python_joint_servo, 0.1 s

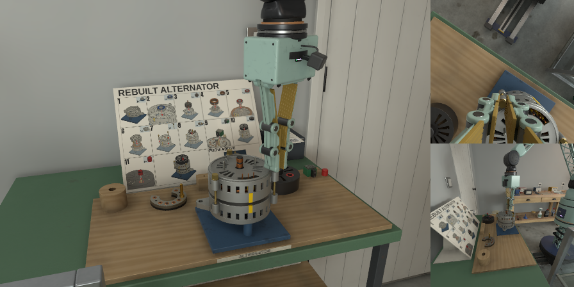R joints -14 42 91 0 48 168, 847 207 184, -1 0 -100, -44 90 0, 11. Torso joints 147. Camera 245 492 470, 90 -23 -36, -26 -97 -2
arm.servo_j([-0.247, 0.735, 1.581, 0.005, 0.832, 2.934])
arm.gripper.move(0.011)
torso.move(0.147)

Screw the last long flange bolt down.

arm.servo_j([-0.247, 0.735, 1.581, 0.004, 0.832, 2.935])
arm.gripper.move(0.022)
